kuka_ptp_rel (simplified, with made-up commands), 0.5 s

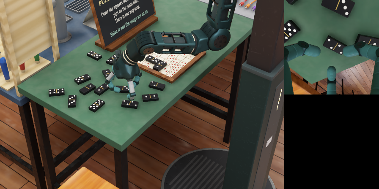R joints -59 -1 106 -21 -70 -147, 292 284 60, 0 0 -100, -88 -47 0, 46, tips 0 -32 136, 27 16 136, -27 16 137. Torso joints 766. Base. Camera -582 1295 1168, 48 -60 -64, -79 -62 0

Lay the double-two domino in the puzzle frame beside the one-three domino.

PTP_REL {A1 -0.07, A2 0.03, A3 -6.33, A4 -1.10, A5 5.60, A6 2.51}
